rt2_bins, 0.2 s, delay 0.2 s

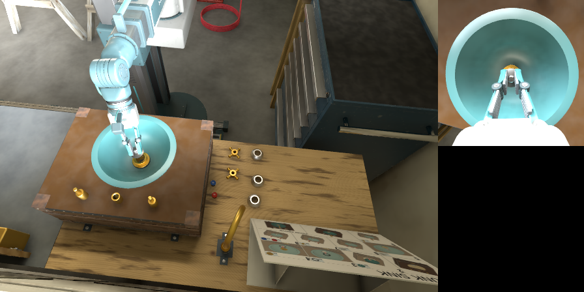R 94 -641 173, 15 -44 -89, -94 -34 1, 13. Camera 362 -970 823, -3 49 -87, 99 11 3

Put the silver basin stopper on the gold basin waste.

0 128 127 125 127 127 128 255
